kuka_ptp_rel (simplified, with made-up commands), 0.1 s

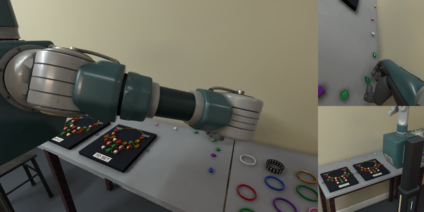R joints 64 54 -82 62 104 -44 -68, 628 -360 14, 14 -24 -96, 51 85 -14, 17, tips 17 25 107, 17 69 108, 6 44 74, -10 40 66, -21 39 59. Torso joints 721. Base. Camera -107 -435 491, 82 43 -39, 45 -89 -3

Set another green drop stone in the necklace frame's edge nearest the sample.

PTP_REL {A1 -0.23, A2 -0.17, A3 -0.02, A4 -0.19, A5 -0.04, A6 0.29, A7 0.16}
GRIP(15.1)
SET_thumb({thumb_x -0.4, thumb_y 2.8, thumb_z -0.5})
SET_index({index_x 0.0, index_y -2.5, index_z 0.0})
